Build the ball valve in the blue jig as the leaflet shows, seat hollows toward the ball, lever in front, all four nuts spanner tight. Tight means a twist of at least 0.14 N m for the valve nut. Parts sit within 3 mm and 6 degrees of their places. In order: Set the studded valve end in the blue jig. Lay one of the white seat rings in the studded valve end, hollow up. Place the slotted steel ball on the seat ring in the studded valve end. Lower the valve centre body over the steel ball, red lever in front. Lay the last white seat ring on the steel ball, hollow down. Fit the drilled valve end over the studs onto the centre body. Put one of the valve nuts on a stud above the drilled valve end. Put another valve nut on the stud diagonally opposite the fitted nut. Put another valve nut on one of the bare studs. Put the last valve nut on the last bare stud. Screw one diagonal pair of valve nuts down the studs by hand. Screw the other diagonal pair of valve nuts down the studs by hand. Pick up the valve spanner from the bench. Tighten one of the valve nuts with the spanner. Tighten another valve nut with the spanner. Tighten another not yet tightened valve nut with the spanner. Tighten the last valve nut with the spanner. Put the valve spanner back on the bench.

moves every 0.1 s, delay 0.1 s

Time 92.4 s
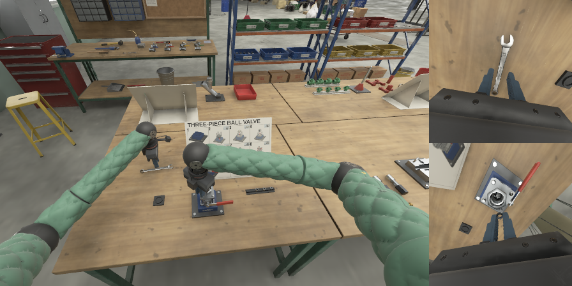C543 R486660352500600500579500438012e610624341 L425683410500600500522500402030e365648299 E500542

L501498499
hold
hold
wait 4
R501501498
R501504498
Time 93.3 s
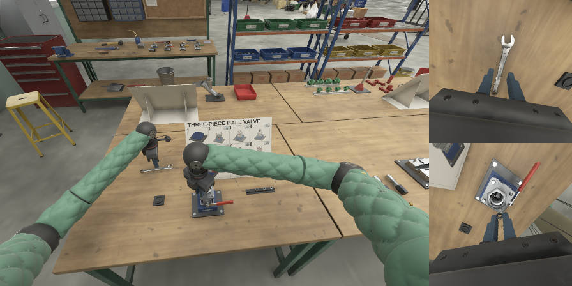C543 R486660352500600500579500438012e610624341 L425683410500600500523500403030e366648299 E500542

R501508499
R500511499
R501511499 L501498499
R501508499
R501504499
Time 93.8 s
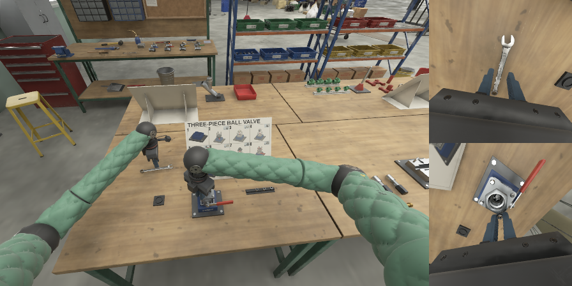C543 R486665352500600500579500438012e610626340 L425683410500600500523500403030e366648299 E500542

R501501499
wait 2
R500499499
R500497499 L501498499
hold
R501496499
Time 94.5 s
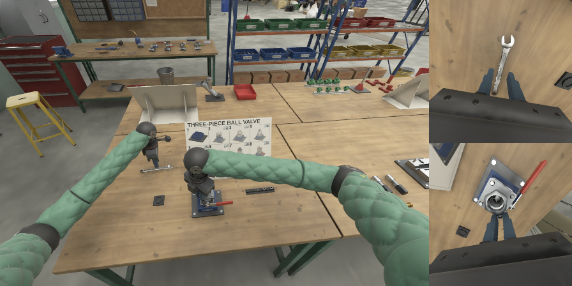C543 R486666352500600500579500438012e610626339 L425683410500600500523500403030e366648300 E500542

hold
hold
R501497499
R501499499500500500510
R501501499500500500508
hold
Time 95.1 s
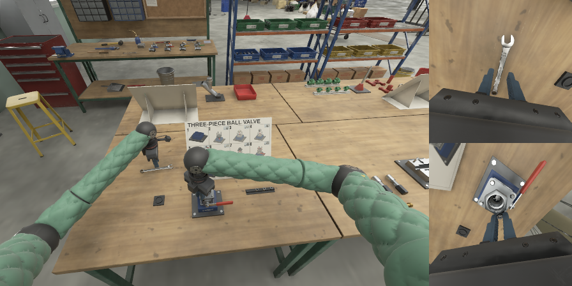C543 R486666352500600500579500438012e610626339 L425683410500600500523500403030e366648299 E500542

hold
R501497498
R501491498
R502483499
R508477502500498500500
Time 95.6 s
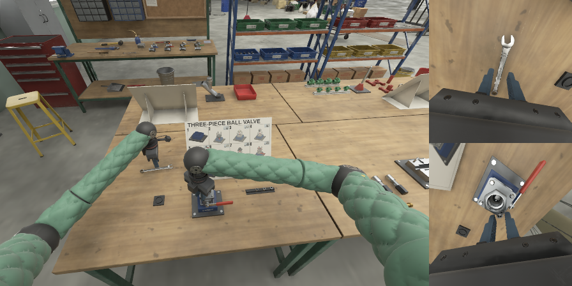C543 R486665352500600500579500438020e610626340 L425683410500600500523500403030e366648299 E500542

R516475505500495500508
R528481510500490500500
R540490514500486500500
R547501516500484500500
R550507517500484500500
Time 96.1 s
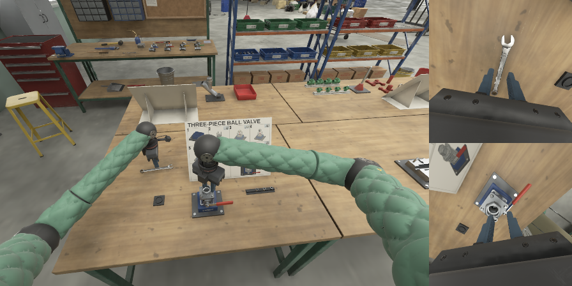C543 R497655356500600500586500450028e621617340 L425683410500600500523500403030e366648299 E500542

R548514517500484500500
R546519517500484500500
R546523516500484500500
R546526516500484500500
R544526515501485500500
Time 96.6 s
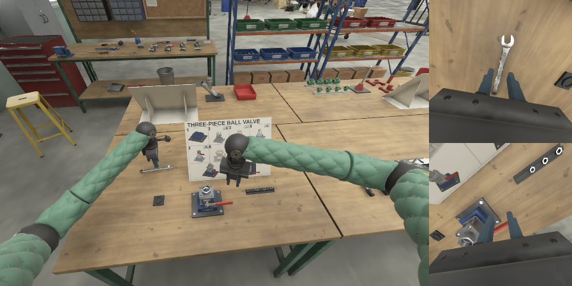C543 R522664366500600500597500478028e642610328 L424683410500600500523500403030e365648299 E500542

R544526516501485500500
R543525516500485500500
R540524514500487500500
R530518510501490500500
R519511506501493500500
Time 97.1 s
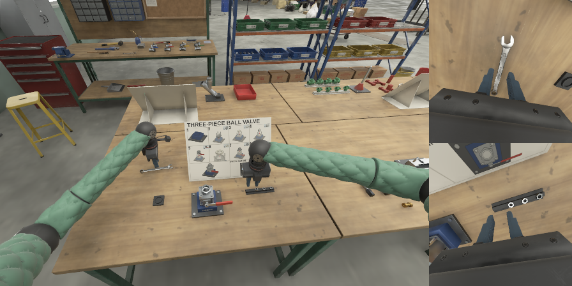C543 R545679375500600500600500505028e656606317 L424683410500600500523500403030e365648300 E500542

R508504502
R502500500
hold
hold
hold
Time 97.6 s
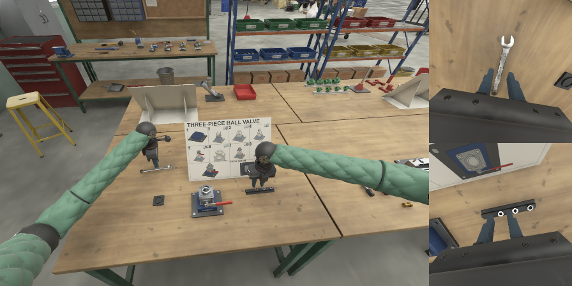C543 R550682377500600500599500512028e658605314 L424683410500600500523500403030e365648300 E500542

hold
R499498499 L499499499
hold
R499499499
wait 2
R500502499
R500507499
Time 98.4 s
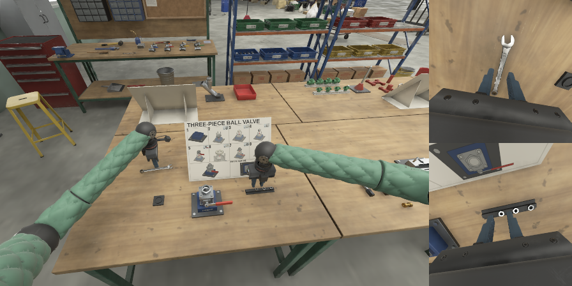C543 R550682377500600500599500512028e658605315 L424683410500600500523500403030e365648299 E500542

R500513499
R500516499
R500512499
R500506499
hold
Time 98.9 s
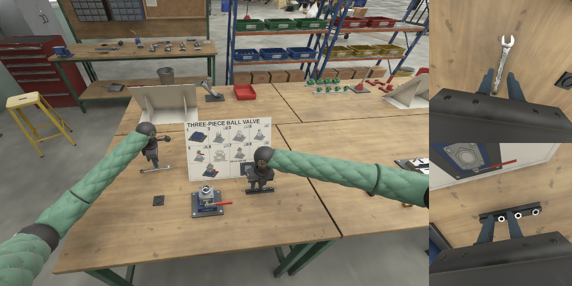C543 R550689377500600500599500512028e657608314 L424683410500600500523500403030e365648299 E500542

R500500499
R500499499500500500472
hold
hold
hold
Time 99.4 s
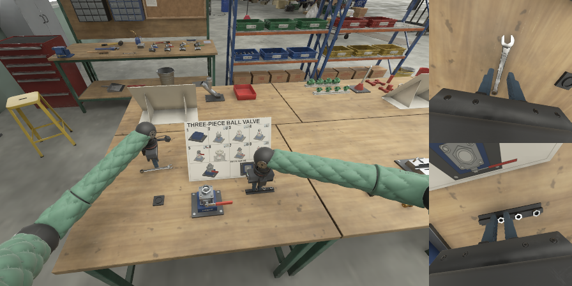C543 R550689377500600500599500512012e657608314 L424683410500600500523500403030e365648299 E500542

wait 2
R499494499
R497489498500501500500
R490481497500504500500
R481476496500508500500
R471474494500512500500
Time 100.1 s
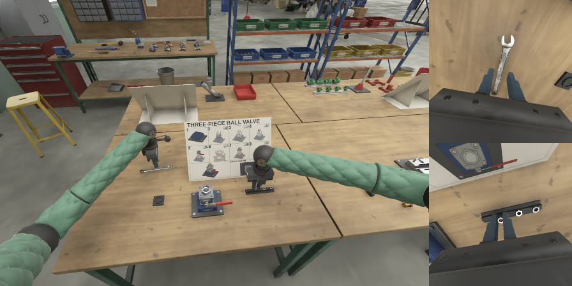C543 R548685376500600500600500509012e656607315 L424683410500600500523500403030e365648299 E500542

R463473492500515500500
R459472491500517500500
R457472490500518500500
R458473491499517500500e468506526
R459474490499517500500
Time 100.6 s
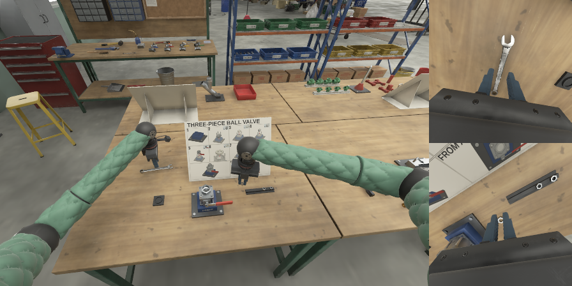C543 R529671373500600501598500480012e646611325 L424683410500600500523500403030e365648299 E500542

R459476490500518500500
R457479490500518500500
R459486491500517500500
R461492491500516500500
R470497493500513500500
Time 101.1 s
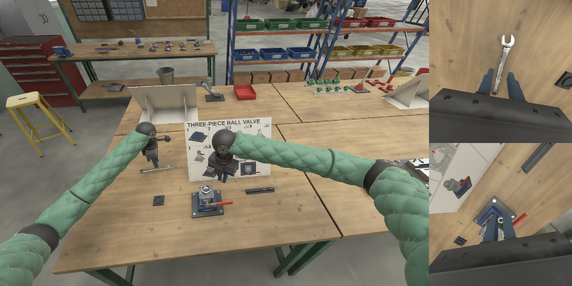C543 R507660368500600500586500450012e628615336 L424683410500600500523500403030e365648299 E500542

R482500495500508500500
R493500497500504500500
hold
hold
hold
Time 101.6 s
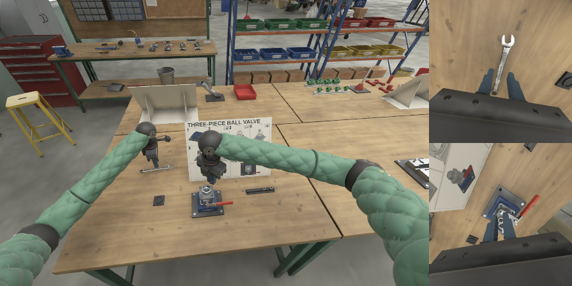C543 R497660366500600500578500438012e619619339 L425683410500600500523500403030e366648299 E500542

hold
hold
hold
R502499499
hold
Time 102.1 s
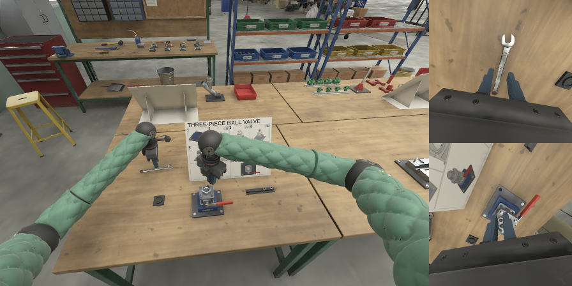C543 R497660366500600500579500438012e619619339 L424683410500600500523500403030e366648299 E500542

hold
hold
R501501498
R501504498
R501508498
R501511498
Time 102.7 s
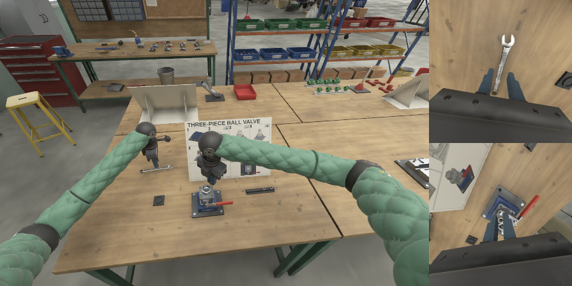C543 R497661366500600500579500438012e620619339 L424683410500600500523500403030e365648299 E500542

R501511499
R501508499
R501504499
R501502498
hold
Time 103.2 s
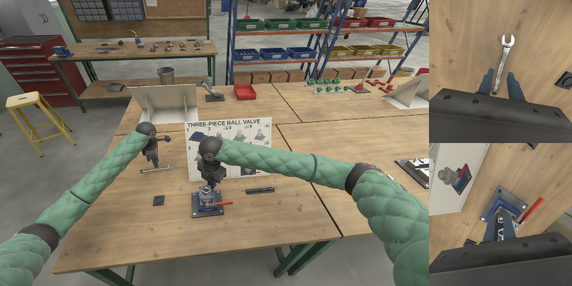C543 R498666366500600500579500438012e620621338 L424683410500600500523500403030e365648299 E500542

hold
R501499498
R500497498
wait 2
R501496498
hold
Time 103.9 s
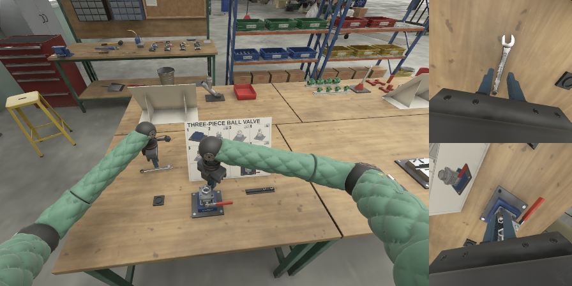C543 R498666366501600500579500438012e620621337 L424683410500600500523500403030e365648299 E500542

R500497499
hold
R501501499500500500510
R501501499500500500508
L501498499
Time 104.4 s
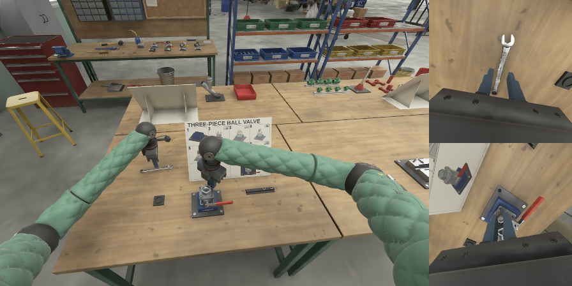C543 R498666366500600500579500438019e620621338 L424683410500600500523500403030e365648299 E500542

hold
R501497499
R501492499
R502485499
R507478500501498500500
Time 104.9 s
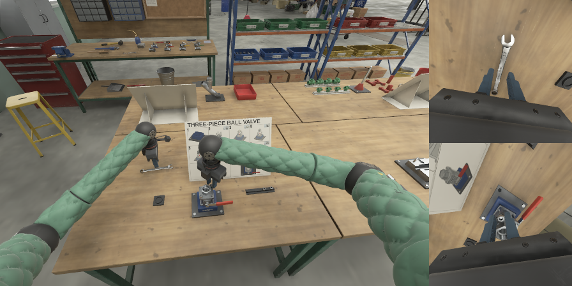C543 R497664366500600500579499438020e620621338 L424683410500600500523500403030e365648299 E500542

R514475501501495500508
R525484502500492500500
R535495504500488500500
R542506505500485500500
R545513506500484501500
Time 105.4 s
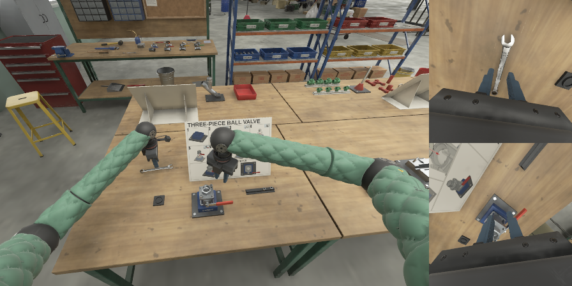C543 R510657368500600501587500451028e629614336 L425683410500600500523500403030e366648299 E500542

R546519506499484500500
R546521506500484500500
R545522506500484500500
R546522506500484500500
R546522506500483500500
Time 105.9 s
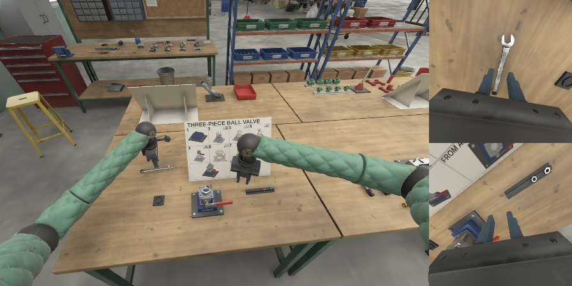C543 R533668372500600500598500479028e648609324 L424683410500600500523500403030e365648299 E500542

R545522505500484500500
R543521505500485500500
R540519505501486500500
R530513504501489500500
R518508502500493500500
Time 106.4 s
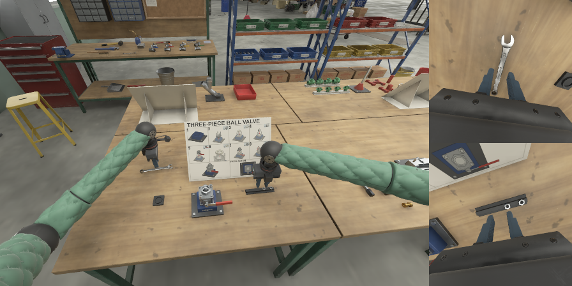C543 R556680375500600500600500507028e662604311 L424683410500600500523500403030e365648299 E500542

R508503501
hold
hold
hold
hold
hold
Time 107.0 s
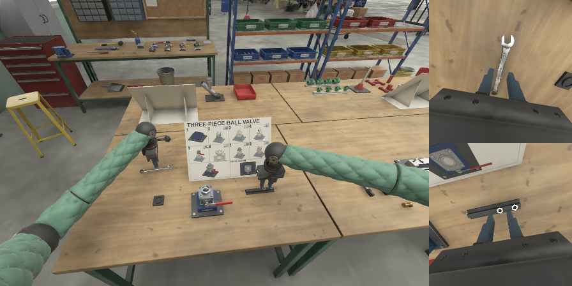C543 R559682376500600500599500511028e664603308 L424683410500600500523500403030e365648300 E500542

hold
R499499499
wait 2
R499498499
hold
R499500499500501500500
R500504499500505500500
R500510499501508500500
R499515499501511500500
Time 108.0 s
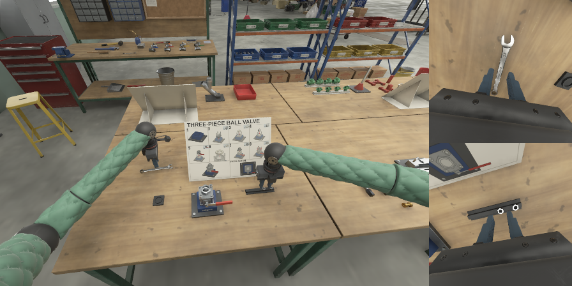C543 R559683376500600500600500506028e664604309 L424683410500600500523500403030e365648300 E500542

R499514498500509500500
R500509499500505500500
R500504499500502500500
hold
hold
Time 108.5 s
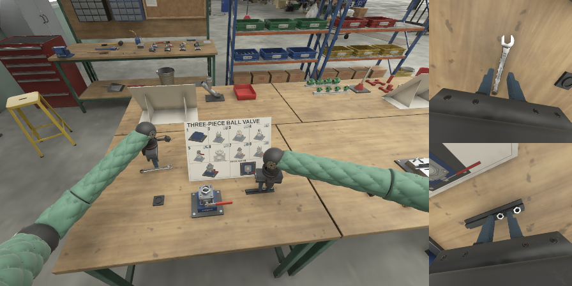C543 R559689376500600500600500496028e662607308 L424683410500600500523500403030e365648299 E500542

R500499499500500500472
hold
hold
hold
R499498499
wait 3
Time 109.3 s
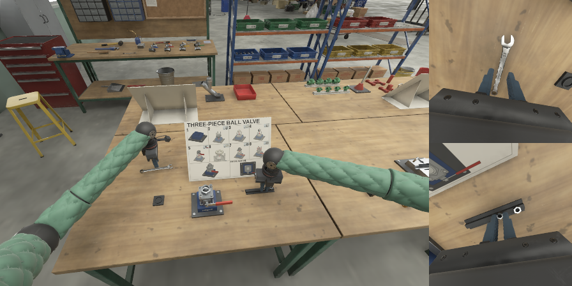C543 R559689376500600500600500496012e662607308 L424683410500600500523500403030e365648300 E500542

R499495499
R497489498500499500500
R490482496500496500500
R482477492500492499500
R473475489500488499500e488496519
R465474487500485500500e484496523
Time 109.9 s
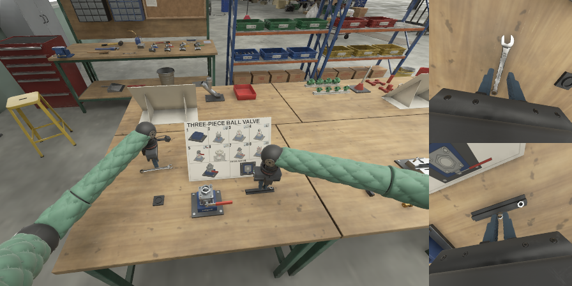C543 R555683374500600500600500502012e661606310 L424683410500600500523500403030e365648300 E500542

R461474485500483500500
R460474485500482500500
R459475484500482500500
R458475484500481500500
R459478483500481500500
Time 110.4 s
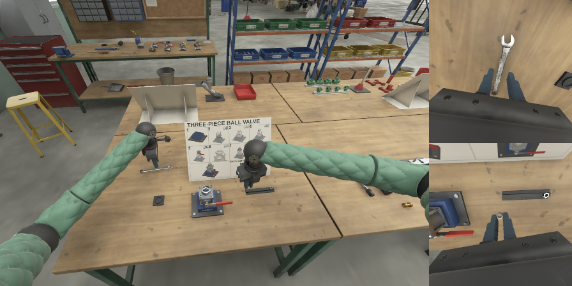C543 R535670367500600500594500533012e652604322 L424683410500600500523500403030e365648299 E500542

R458479483499481500500
R457482483499481500500
R457486484500481501500
R458492483500481501500
R462496485500483500500
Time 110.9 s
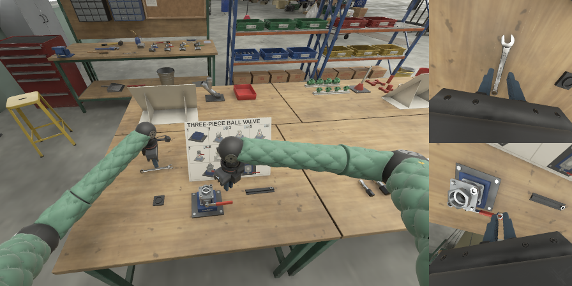C543 R512660358500600500577500564012e636604337 L424683410500600500523500403030e365648299 E500542

R472499489500487500500
R482501492500492501500
R493501495500496501500
hold
R501499499
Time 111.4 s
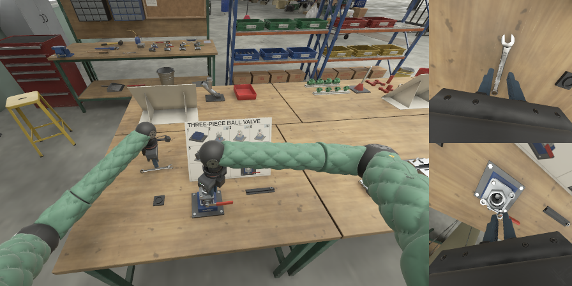C543 R499660353500600500562500579012e624606343 L425683410500600500523500403030e366648299 E500542

hold
hold
hold
R502499499
hold
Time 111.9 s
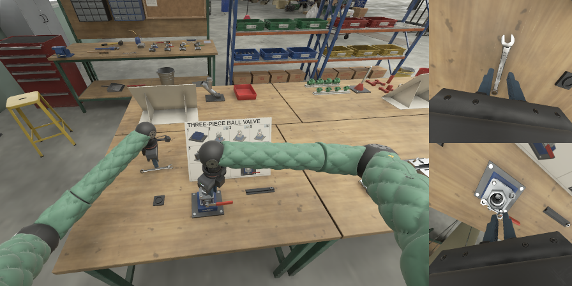C543 R498660353500600500562500579012e624606344 L424683410500600500523500403030e365648299 E500542

hold
hold
R502501499
R502504498
R502508498
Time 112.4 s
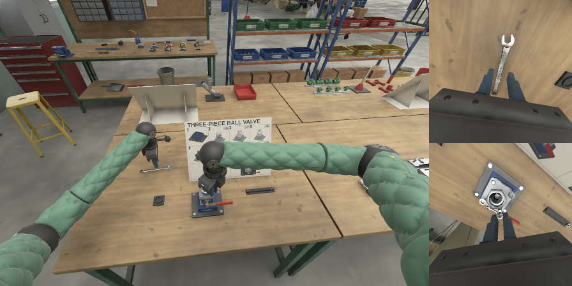C543 R499661353500600500562500579012e624606343 L424683410500600500523500403030e365648299 E500542

R501511499
R501510499
R501507498
R501504499
R501502499
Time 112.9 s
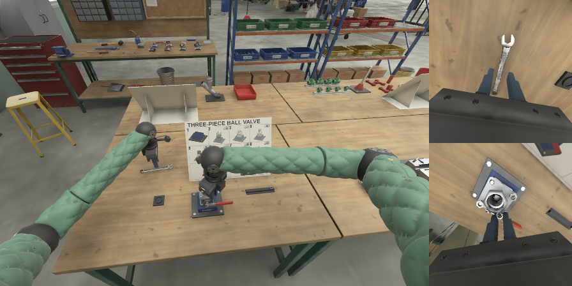C543 R499666353500600500562500579012e624609342 L424683410500600500523500403030e365648299 E500542

hold
hold
R501498499
R501496499
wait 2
R501497499
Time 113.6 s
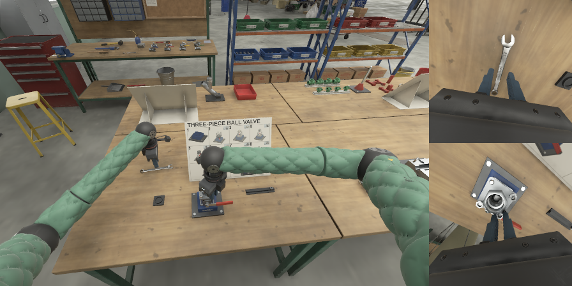C543 R499666353500600500562500579012e624609342 L424683410500600500523500403030e365648299 E500542

R501499498500500500510
R501501498500500500508
hold
hold
R501498499
R501492499
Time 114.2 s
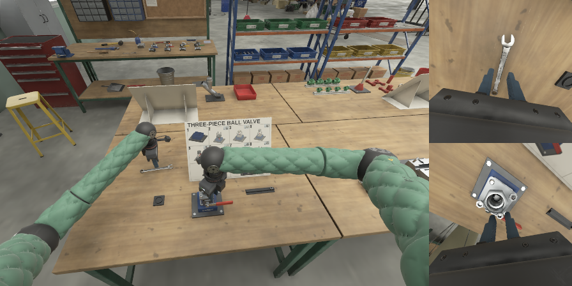C543 R499666353500600500562500579020e624609342 L424683410500600500523500403030e365648299 E500542

R502485499
R506478501500502500500
R512475503500504500508
R522482507500507500500
R532494510500510500500
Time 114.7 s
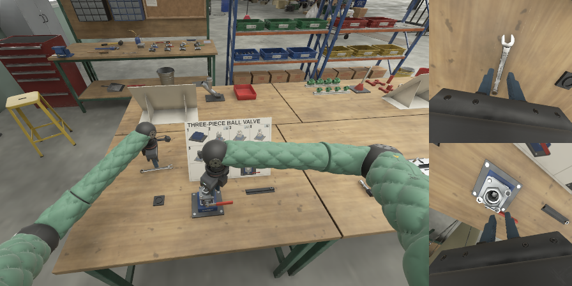C543 R502658354500600500564500577020e627605342 L424683410500600500523500403030e365648299 E500542

R540504514500513500500
R545511515500514500500
R545516515500514500500
R544518515500514500500
R543518515500514500500
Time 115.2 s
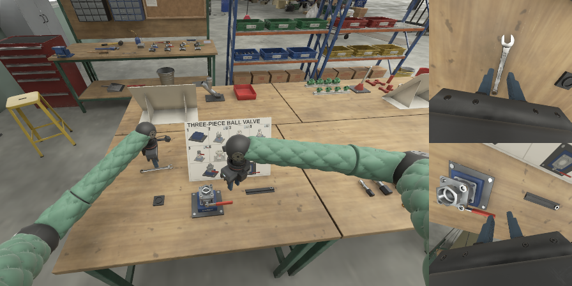C543 R522661362500600500580500560028e644602331 L424683410500600500523500403030e365648299 E500542

R545519515500515499500
R544518515501514500500
R544518516501514500500
R543518515500514500500
R542518515500514500500
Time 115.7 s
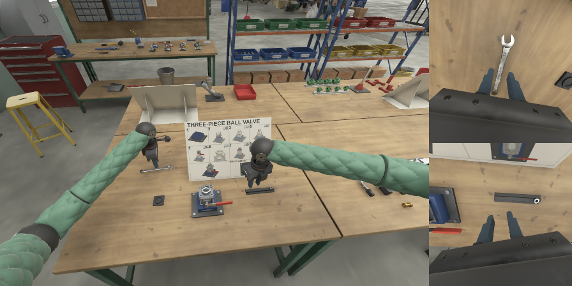C543 R546672371500600500593500537028e659601316 L424683410500600500523500403030e365648299 E500542

R542518514500513499500
R539516514501512499500
R528511510501510500500
R517507505500506500500
R508502502500503500500
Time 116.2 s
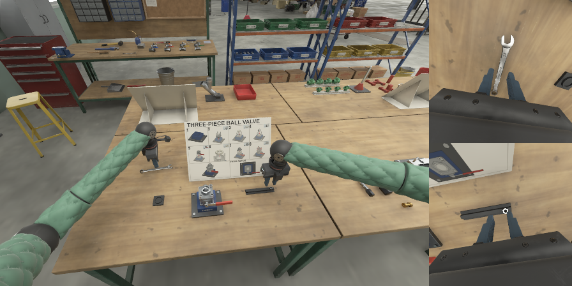C543 R566681378500600500599500514028e667600306 L424683410500600500523500403030e365648299 E500542

hold
hold
hold
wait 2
R498498499
hold
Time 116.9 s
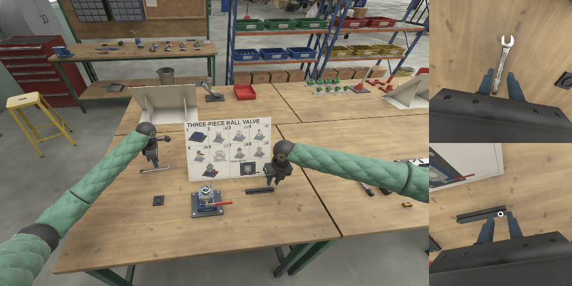C543 R568682379500600500599500512028e668600305 L424683410500600500523500403030e365648300 E500542

hold
R499499499
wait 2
R499502499
R499507499
R500513499
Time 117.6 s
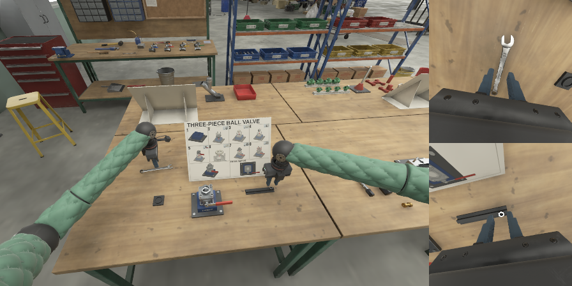C543 R568683379500600500599500512028e667600305 L424683410500600500523500403030e365648300 E500542

R500516499
R500513499e494505506
R500506499
hold
hold
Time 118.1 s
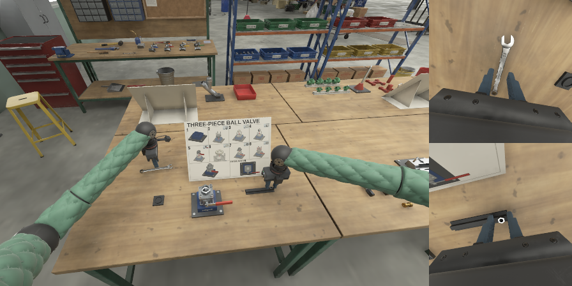C543 R568689379500600500599500512028e666602306 L424683410500600500523500403030e365648299 E500542

R499498499500500500472
hold
hold
R500499499
hold
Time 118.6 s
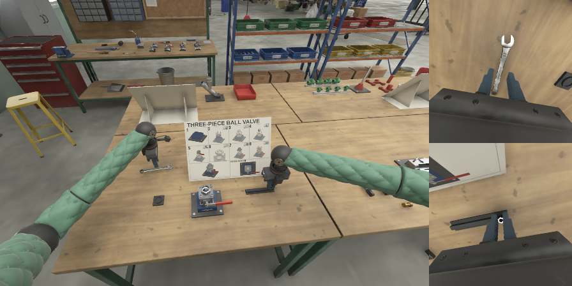C543 R568689379500600500599501512012e666602306 L424683410500600500523500403030e365648299 E500542

hold
R498494498
R495488498500499499500
R487480497501497499500
R476475495500495500500
R466473494500494500500
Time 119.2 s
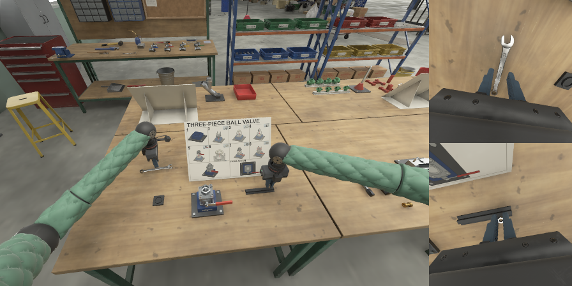C543 R564684378500600500599500515012e666601307 L424683410500600500523500403030e364648300 E500542

R457472493500492500500
R452473491500491500500
R451474491500491500500
R452476491500491500500
R451477491500491500500
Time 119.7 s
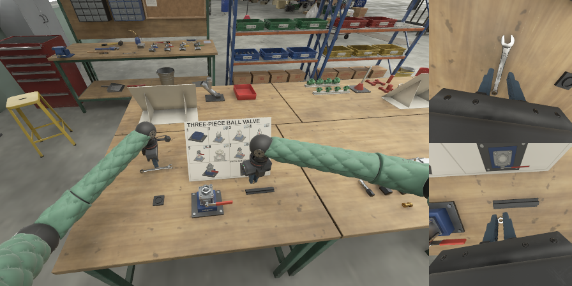C543 R541670374500600500596500529012e656602319 L424683410500600500523500403030e365648299 E500542

R451477491500490500500
R451479490500490500500e462501533
R450480490500490500500e460500533
R449482490499491501500
R450487490499491501500
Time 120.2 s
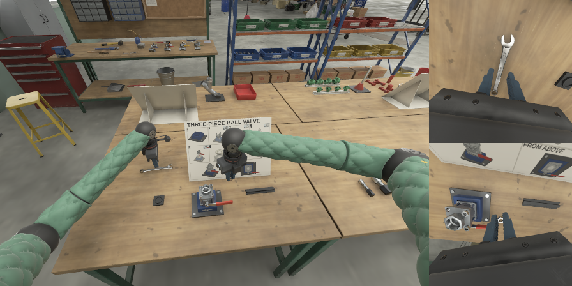C543 R514659370500600500589500546012e638603335 L424683410500600500523500403030e365648299 E500542

R450492490500490500500
R451500490501490500500
R454505492501491501500
R466506493500494501500
R480504495500496500500
